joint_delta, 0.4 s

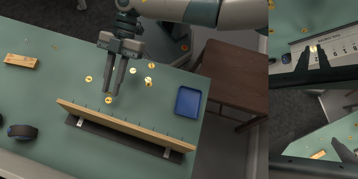R joints 112 5 -93 68 -69 97 -116, 641 50 220, 0 0 -100, 0 100 0, 128. L joints 114 57 -123 123 44 -85 98, 654 442 89, 62 45 -64, -49 86 13, 24. Torso joints 568. Camera 724 662 620, -23 -31 -92, -82 58 1

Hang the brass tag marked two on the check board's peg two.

L432484496490307453528497
